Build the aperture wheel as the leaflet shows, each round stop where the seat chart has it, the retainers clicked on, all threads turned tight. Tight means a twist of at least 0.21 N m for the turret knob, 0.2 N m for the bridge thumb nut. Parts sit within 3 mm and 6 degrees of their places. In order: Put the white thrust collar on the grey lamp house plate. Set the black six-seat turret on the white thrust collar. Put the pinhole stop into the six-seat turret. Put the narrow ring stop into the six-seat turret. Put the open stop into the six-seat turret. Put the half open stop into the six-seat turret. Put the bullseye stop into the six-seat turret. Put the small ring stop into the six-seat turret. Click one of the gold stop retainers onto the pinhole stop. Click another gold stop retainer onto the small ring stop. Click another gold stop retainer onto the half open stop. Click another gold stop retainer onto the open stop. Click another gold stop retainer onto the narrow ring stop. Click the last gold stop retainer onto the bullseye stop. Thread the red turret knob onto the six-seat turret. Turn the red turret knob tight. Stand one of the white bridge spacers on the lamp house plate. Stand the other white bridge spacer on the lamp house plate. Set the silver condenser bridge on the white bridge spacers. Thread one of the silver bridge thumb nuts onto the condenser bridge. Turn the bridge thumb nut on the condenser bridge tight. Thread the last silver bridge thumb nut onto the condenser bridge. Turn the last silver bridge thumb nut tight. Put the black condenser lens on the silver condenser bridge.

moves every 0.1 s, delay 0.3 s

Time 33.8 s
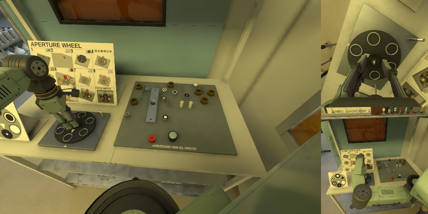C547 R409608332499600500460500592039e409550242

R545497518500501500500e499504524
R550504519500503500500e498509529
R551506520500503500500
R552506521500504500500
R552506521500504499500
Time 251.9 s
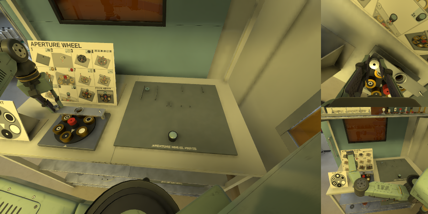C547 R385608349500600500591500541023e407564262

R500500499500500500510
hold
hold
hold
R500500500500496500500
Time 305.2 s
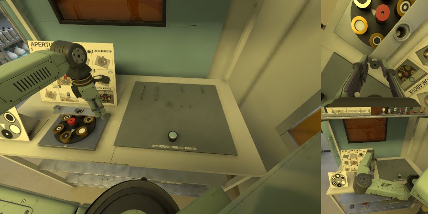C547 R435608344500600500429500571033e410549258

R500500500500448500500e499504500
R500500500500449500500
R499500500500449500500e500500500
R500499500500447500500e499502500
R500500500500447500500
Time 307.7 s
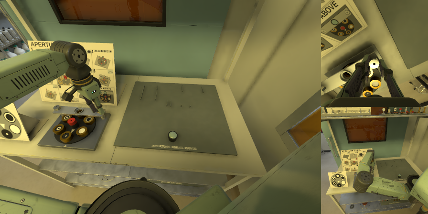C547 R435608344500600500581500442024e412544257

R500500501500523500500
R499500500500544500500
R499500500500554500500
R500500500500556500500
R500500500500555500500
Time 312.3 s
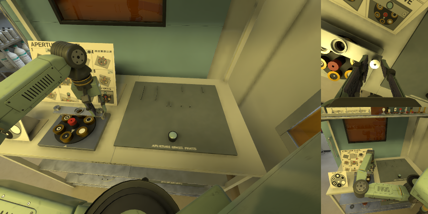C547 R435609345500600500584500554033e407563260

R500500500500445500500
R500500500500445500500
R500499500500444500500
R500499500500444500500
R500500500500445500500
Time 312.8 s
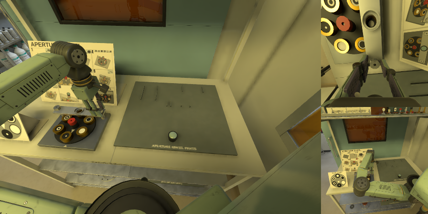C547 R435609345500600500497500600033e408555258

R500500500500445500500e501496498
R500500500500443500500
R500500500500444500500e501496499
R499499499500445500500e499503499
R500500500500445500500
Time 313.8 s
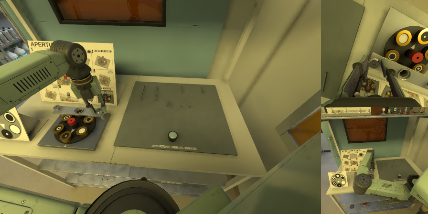C547 R435608344500600500415500448033e410550257

R500500500500444500500e499504500
R500500500500445500500e500501500
R500500500500445500500e501497500
R500500500500445500500e500500500
R500500500500444500500
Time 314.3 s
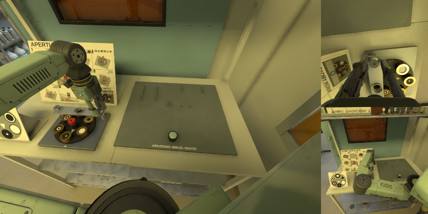C547 R435608344500600500502500400033e410550257

R500500500500448500500e503491499
R500499500500467500500
R500500500500487499500
hold
R500500500500501500480
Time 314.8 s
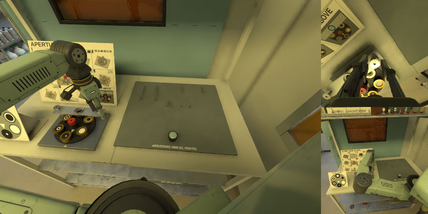C547 R435608345500600500579500439033e411547257

hold
hold
hold
hold
hold
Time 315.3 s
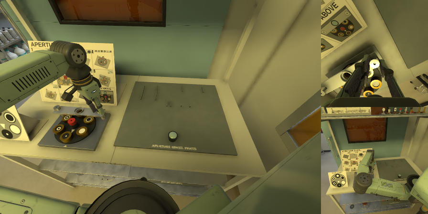C547 R435608344500600500580500440024e411547257

hold
hold
R500500500500503500500
R500500500500523500500
R500500500500544500500
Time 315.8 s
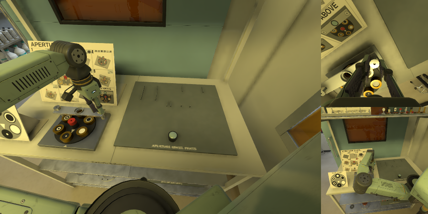C547 R435608344500600500580500440023e411547257

R500500500500554500500
R500500500500556500500
R500500500500556500500
R500500499500555500500
R500500499500555500500e496518503
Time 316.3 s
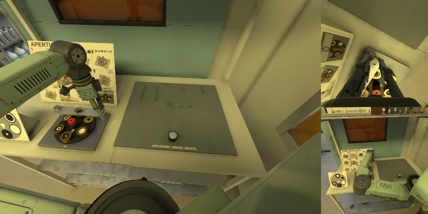C547 R435608345500600500518500402023e409553258

R500500499500556500500
R500500499500555500500
R500500499500556500500
R500501499500556500500e499503499
R500501499500556500500e500496497
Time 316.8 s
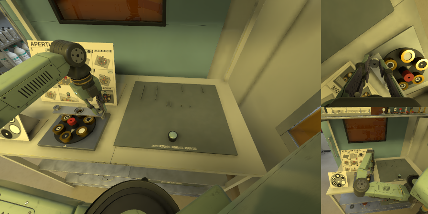C547 R435608345500600500424500435023e407561260

R500501498500555500500
R500501498500557500500e499504499
R499501498500555500500e501496499
R499501499500556500500
R499501499500556500500
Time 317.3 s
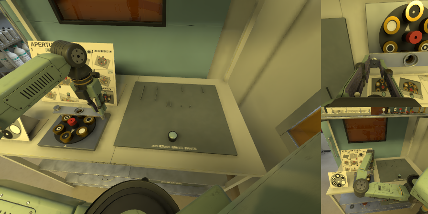C547 R435608345500600500406500533023e407563260

R499501499500555500500e500496497
R499501499500555500500
R499501499500556500500
R499501499500555500500e499504499
R499501499500556500500e501493497
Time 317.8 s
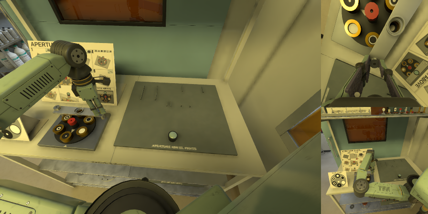C547 R435609345501600500482500598023e407562260

R499501499501555500500
R499501500501555500500
R499501500500555500500e500496497
R499501500500555500500e501492497
R499501500500556500500
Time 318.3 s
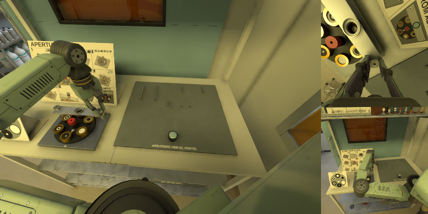C547 R435608344500600500576500565023e407564260

R499501500501552500500
R499501500501532500500
hold
hold
hold
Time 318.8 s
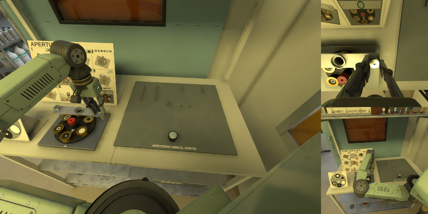C547 R435608344500600500598500481023e407564260

R500501500500500500510
hold
hold
hold
R500499500500488500500
R500500500500466500500
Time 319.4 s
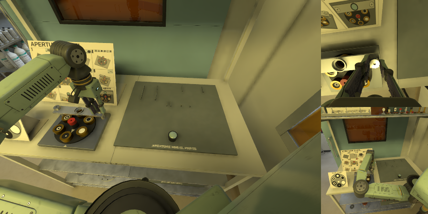C547 R435609344500600500598500480032e407565260

R500500500500451500500
R500500500500445500500
R500500500500444500500
R500500500500446500500
R500499500500446500500
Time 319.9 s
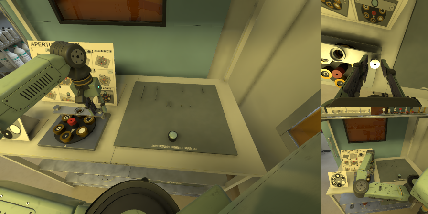C547 R435609344500600500595500532033e407561259

R500500500500445500500
R500500500500446500500
R500500500500445499500
R500500500500444499500
R500500500500446500500e501495499
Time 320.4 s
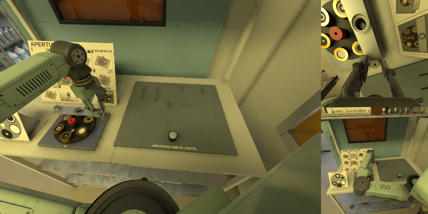C547 R435609345500600500522500597033e409553258

R500500500500446500500
R500500500500446500500e501497499
R500499500500446500500e499503500
R500500500500446500500
R500500500500445500500e499503500
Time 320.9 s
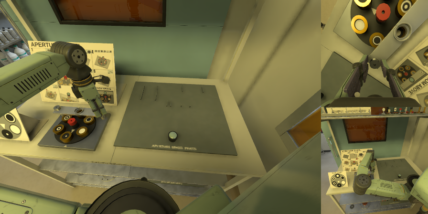C547 R435609344500600500428500569033e410549257

R500500500500446500500
R500500500500445500500e500500500
R500499500500446500500e499503501
R500500500500445500500
R500501500500445500500e500500500
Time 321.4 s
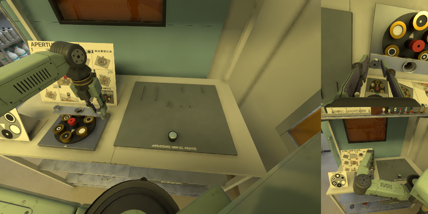C547 R435609344500600500403500475033e410549257

R500500500500446500500e499502500
R500500500500445499500e499503501
R500500500500444500500e499504501
R500500500500445500500
R500500500499446500500e502494500
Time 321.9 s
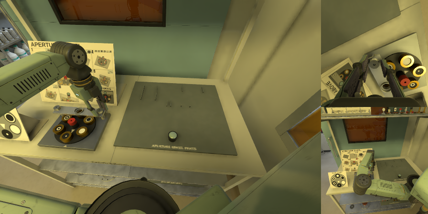C547 R435609344500600500470500405033e410550257

R500499500500446500500e500500500
R500500500500458500500
R500501500500479500500
R500500500
hold
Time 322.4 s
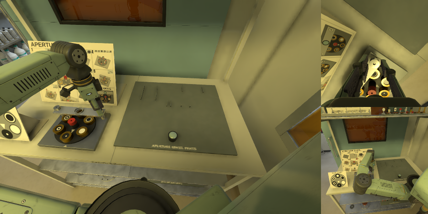C547 R435609344500600500565500424033e410549257

R500500500500500499480
hold
R500500500
hold
hold
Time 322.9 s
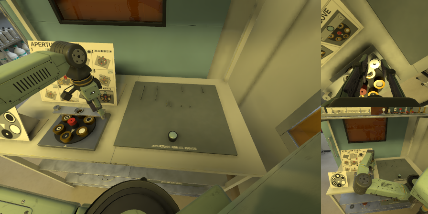C547 R435609344500600500573500431033e410549257

hold
hold
hold
hold
hold
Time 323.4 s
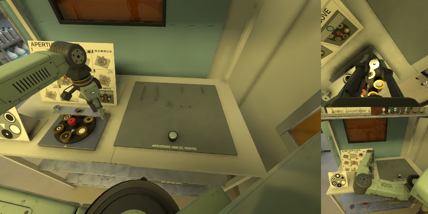C547 R435609344501600500573500431024e410549257

R500500500500513501500
R500500500500535501500
R500500500500550500500
R500500500500554500500e494519502
R500500500500555500500
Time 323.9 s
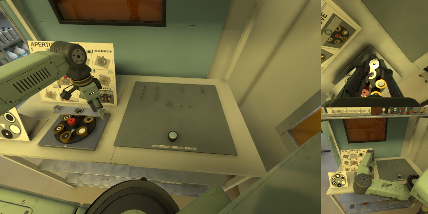C547 R435609344500600500554500416023e410550257

R500500500500556500500
R500500500500555500500
R500500500500556500500
R501500499500556500500
R501500499500556500500
